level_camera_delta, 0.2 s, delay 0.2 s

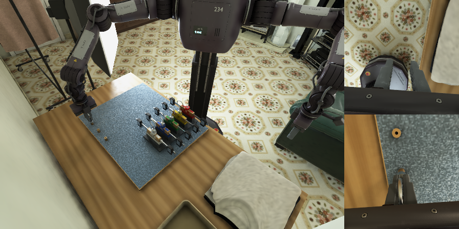R -443 729 661, 0 100 0, 72 0 69, 4. L 513 614 472, 0 100 0, -72 0 -70, 29. Base. Camera 1542, 0 73 69, 100 0 0

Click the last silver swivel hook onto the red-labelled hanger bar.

R500495500500500500496 L500500500 B500500500
